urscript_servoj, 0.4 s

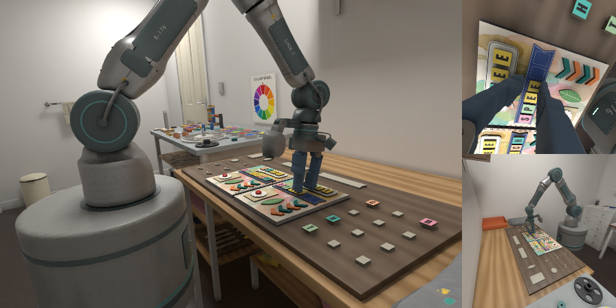R joints -5 34 114 -3 41 -100, 482 31 51, -16 -5 -99, -94 -30 17, 28. Torso joints 136. Camera 186 -606 319, 17 96 -23, 98 -19 -7
servoj([-0.0883, 0.5962, 1.9921, -0.0521, 0.7155, -1.7486])
rq_move(175)
set_torso([0.136])

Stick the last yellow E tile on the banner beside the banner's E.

servoj([-0.0901, 0.6382, 1.9749, -0.0529, 0.6922, -1.7457])
